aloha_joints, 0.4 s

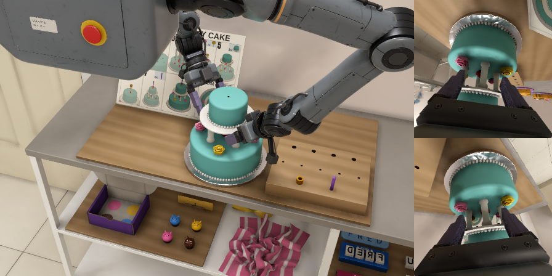R joints 46 71 -122 112 20 -9 48, 295 -252 161, 46 51 -73, -74 67 -1, 80. L joints 61 -11 -113 35 -50 39 11, 398 -136 161, -45 -51 -73, 75 -67 0, 80. Torso joints 729. Base. Camera -750 -444 1054, 73 21 -65, 28 -96 1
[1.067, -0.195, -1.966, 0.606, -0.871, 0.676, 0.198, 0.85, 0.795, 1.230, -2.122, 1.950, 0.345, -0.160, 0.837, 0.85, 0.729, 0.000, 0.000, 0.000]

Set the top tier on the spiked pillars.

[1.086, -0.190, -2.023, 0.591, -0.834, 0.737, 0.221, 0.85, 0.780, 1.259, -2.134, 1.951, 0.366, -0.131, 0.818, 0.85, 0.729, 0.000, 0.000, 0.000]
